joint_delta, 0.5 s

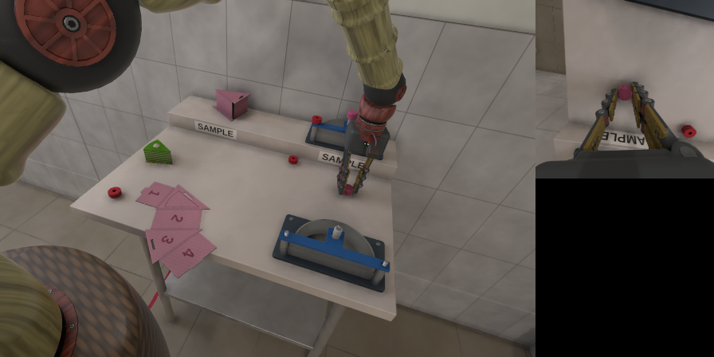R joints 14 52 5 76 0 47 -44, 735 -178 27, 0 0 -100, -50 87 0, 27. Torso joints 256. Camera 111 -290 515, 66 39 -64, 57 -82 8

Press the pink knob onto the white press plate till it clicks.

R511431508560500502486473
